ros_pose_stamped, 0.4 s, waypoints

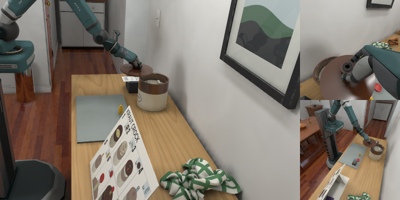R 689 -77 261, 52 41 -75, 62 -79 -1, 22, tips 14 21 124, 14 72 125, 6 44 63. Base. Camera 463 -1438 775, 20 87 -46, 98 -18 8
pose: {position: {x: 0.6895, y: -0.0773, z: 0.2614}, orientation: {x: -0.884, y: -0.305, z: -0.334, w: 0.119}}
gripper: {position: 0.0224}
thumb: {thumb_x: 0.0142, thumb_y: 0.0207, thumb_z: 0.1244}
index: {index_x: 0.0141, index_y: 0.0719, index_z: 0.1255}
middle: {middle_x: 0.0065, middle_y: 0.0444, middle_z: 0.0631}
base: {forward: 0.0000, left: 0.0000, turn_left: 0.000}

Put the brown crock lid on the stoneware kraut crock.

pose: {position: {x: 0.7770, y: -0.0443, z: 0.2404}, orientation: {x: -0.871, y: -0.335, z: -0.335, w: 0.129}}
gripper: {position: 0.0070}
thumb: {thumb_x: 0.0182, thumb_y: 0.0497, thumb_z: 0.1154}
index: {index_x: 0.0191, index_y: 0.0435, index_z: 0.1164}
middle: {middle_x: 0.0065, middle_y: 0.0444, middle_z: 0.0630}
base: {forward: 0.0000, left: 0.0000, turn_left: 0.001}
